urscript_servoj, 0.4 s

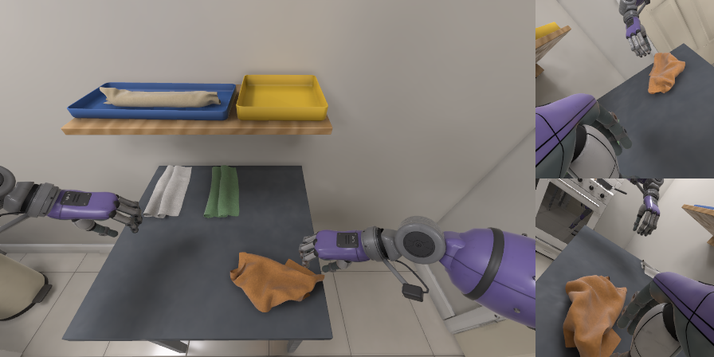R joints 53 64 -58 120 88 -36 -43, 369 -116 72, 6 22 -97, 25 94 22, 31, tips 15 24 125, 21 69 126, 4 70 125, -13 70 122. L joints 35 71 -15 94 114 -69 -78, 428 341 132, 10 -13 -99, -25 96 -15, 34, tips 15 -22 124, 21 -71 126, 4 -71 125, -13 -72 121. Torso joints 435. Base. Head 0 45. Camera 166 0 561, 71 0 -70, 0 -100 0
servoj([0.9323, 1.1229, -1.0123, 2.0861, 1.5394, -0.6345, -0.7464]) # right
rq_move(173) # right
set_thumb([0.015, 0.024, 0.125]) # right
set_index([0.021, 0.069, 0.126]) # right
set_middle([0.004, 0.070, 0.125]) # right
set_ring([-0.013, 0.070, 0.122]) # right
servoj([0.6076, 1.2375, -0.2556, 1.6379, 1.9929, -1.1962, -1.3613]) # left
rq_move(166) # left
set_thumb([0.015, -0.022, 0.124]) # left
set_index([0.021, -0.071, 0.126]) # left
set_middle([0.004, -0.071, 0.125]) # left
set_ring([-0.013, -0.072, 0.121]) # left
set_torso([0.435])
set_base([0.000, 0.000, 0.0000])
set_head([-0.0008, 0.7802])

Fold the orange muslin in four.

servoj([1.0751, 1.0410, -1.0033, 2.0101, 1.5766, -0.8552, -0.7525]) # right
rq_move(165) # right
set_thumb([0.015, 0.022, 0.125]) # right
set_index([0.021, 0.071, 0.126]) # right
set_middle([0.004, 0.072, 0.125]) # right
set_ring([-0.013, 0.072, 0.122]) # right
set_thumb([0.015, -0.023, 0.124]) # left
